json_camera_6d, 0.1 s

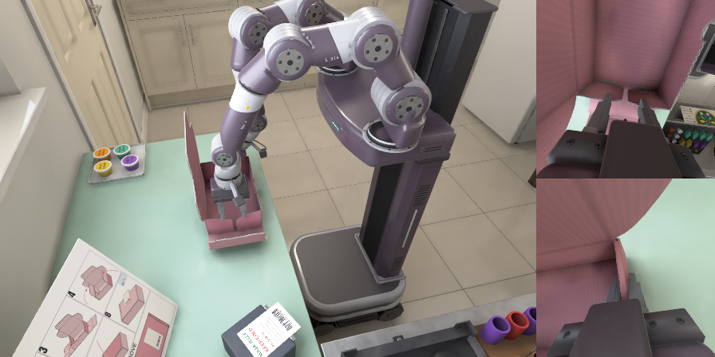R -161 -29 1204, -55 69 48, -19 -66 72, 13. L -98 97 1003, 2 73 68, 98 -14 12, 48. Base. Camera 833, -3 -73 -68
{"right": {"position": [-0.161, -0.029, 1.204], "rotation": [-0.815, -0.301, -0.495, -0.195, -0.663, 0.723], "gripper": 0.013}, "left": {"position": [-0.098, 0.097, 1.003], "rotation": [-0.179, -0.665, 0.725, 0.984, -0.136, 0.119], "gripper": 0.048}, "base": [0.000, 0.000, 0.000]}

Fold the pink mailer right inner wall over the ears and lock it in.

{"right": {"position": [-0.161, -0.028, 1.204], "rotation": [-0.813, -0.299, -0.499, -0.201, -0.661, 0.723], "gripper": 0.000}, "left": {"position": [-0.095, 0.101, 1.008], "rotation": [-0.177, -0.665, 0.725, 0.984, -0.143, 0.109], "gripper": 0.048}, "base": [0.000, 0.000, 0.000]}
